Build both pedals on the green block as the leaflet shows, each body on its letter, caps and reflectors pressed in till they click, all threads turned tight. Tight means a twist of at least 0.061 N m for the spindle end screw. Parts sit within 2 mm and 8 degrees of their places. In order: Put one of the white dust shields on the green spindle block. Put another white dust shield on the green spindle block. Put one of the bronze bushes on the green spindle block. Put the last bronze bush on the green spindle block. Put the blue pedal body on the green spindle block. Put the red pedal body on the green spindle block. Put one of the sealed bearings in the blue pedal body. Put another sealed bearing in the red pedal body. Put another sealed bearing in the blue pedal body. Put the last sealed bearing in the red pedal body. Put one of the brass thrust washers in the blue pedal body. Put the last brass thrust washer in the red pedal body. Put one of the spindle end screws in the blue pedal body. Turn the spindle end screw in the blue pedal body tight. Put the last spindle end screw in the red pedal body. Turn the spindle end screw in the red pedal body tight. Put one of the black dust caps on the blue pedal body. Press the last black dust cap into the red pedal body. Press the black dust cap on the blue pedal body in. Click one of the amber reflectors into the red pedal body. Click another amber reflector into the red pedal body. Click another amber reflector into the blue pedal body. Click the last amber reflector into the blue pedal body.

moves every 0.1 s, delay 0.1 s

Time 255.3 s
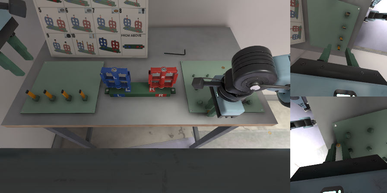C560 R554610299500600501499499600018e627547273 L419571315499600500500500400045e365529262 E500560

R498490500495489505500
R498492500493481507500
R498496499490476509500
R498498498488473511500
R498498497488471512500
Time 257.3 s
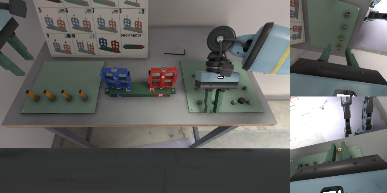C560 R553606296500571430400500499018e612552286 L419571315499600500500500400045e365529262 E500560

R500501500
hold
hold
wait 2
R500502500
R501503500
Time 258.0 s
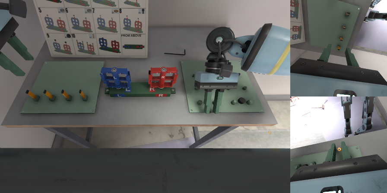C560 R554606296500571430400500499018e612552286 L419571315499600500500500400045e365529262 E500560

R501504499
R501505499500501499500
R501504499
R500503500
R500502500
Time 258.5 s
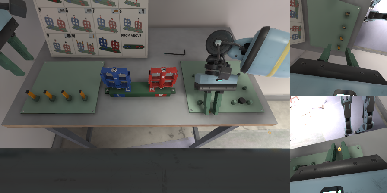C560 R554608296500571430400501500018e612553286 L419571315499600500500500400045e365529262 E500560

R500502500
R500502500
R500502500
R500502500
R500502500
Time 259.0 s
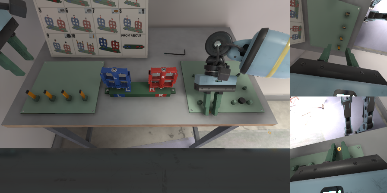C560 R554610296500571430400501500018e612554286 L419571315499600500500500400045e365529262 E500560

R500500500
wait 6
R500500500500500500492
hold
hold
R500500500500500500497
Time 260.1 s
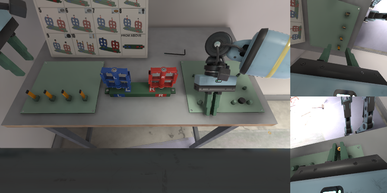C560 R554610295500571430400501500011e612554286 L419571315499600500500500400045e365529262 E500560

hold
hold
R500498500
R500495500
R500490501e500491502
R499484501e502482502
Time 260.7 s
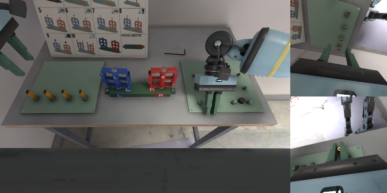C560 R554609295500571430400501500010e612553286 L419571315499600500500500400045e365529262 E500560

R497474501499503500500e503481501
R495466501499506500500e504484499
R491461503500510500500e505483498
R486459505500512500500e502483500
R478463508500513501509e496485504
